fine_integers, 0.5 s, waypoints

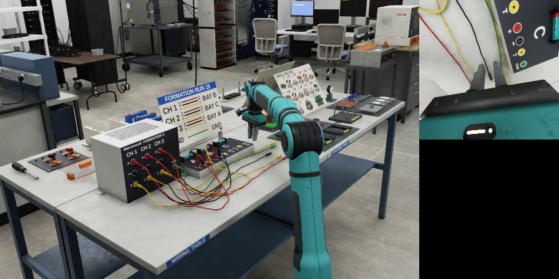R 573 -518 121, 11 -1 -99, 95 -29 11, 20. Camera -305 1071 795, 54 -77 -35, -83 -56 -5
57295,-51751,12134,24579,18314,1287,1951

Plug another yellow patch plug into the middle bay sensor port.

50945,-54859,10134,19257,17601,-5951,1892
